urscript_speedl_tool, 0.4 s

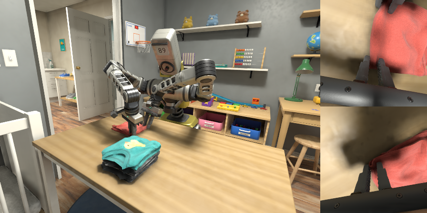R -132 344 754, -3 97 25, -69 -21 70, 15. L -69 343 851, -31 95 -11, -82 -20 54, 18. Base. Camera 1143, 1 26 97, 100 -2 0

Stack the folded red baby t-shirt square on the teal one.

speedl(in_tool([0.000, 0.013, 0.001, 0.00, 0.00, 0.00]), a=5) # right
rq_move(238) # right
speedl(in_tool([-0.001, 0.012, 0.003, 0.00, 0.01, 0.00]), a=5) # left
rq_move(244) # left
set_base([0.000, 0.000, 0.000])
